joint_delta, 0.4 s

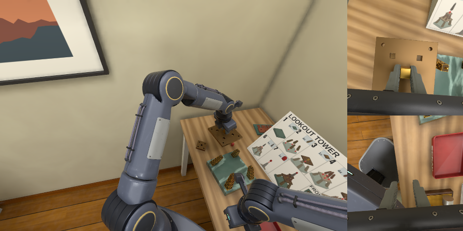R joints -2 33 44 134 -51 50 41, 258 -56 180, 0 0 -100, 72 -69 0, 29. L joints -1 48 8 81 -29 37 -6, 620 128 170, 30 -16 -94, -49 -87 0, 18. Torso joints 583. Base. Camera 40 47 800, 58 41 -71, 58 -82 0

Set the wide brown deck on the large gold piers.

L385426477635483471613483
